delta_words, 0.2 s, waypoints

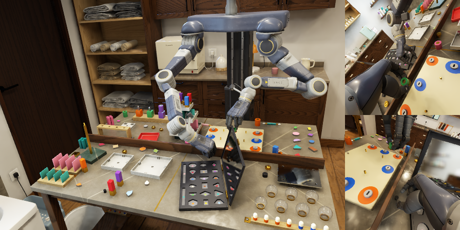R 109 718 1133, 13 93 35, 94 0 -35, 13, tips 15 27 125, 15 67 125, 6 44 75, -10 40 66, -22 39 60. L 240 619 1179, -3 100 -2, 77 4 64, 17, tips 15 -29 124, 24 -61 125, 6 -61 125, -10 -43 56, -22 -42 51. Base. Camera 752, -4 40 91, 100 9 0

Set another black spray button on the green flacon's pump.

R right 0 close 1t500500500i500500500m500500500r500500500l500500500 L right 1 away 1 close 15t502483495i498510497m500506498r500500500l500500500
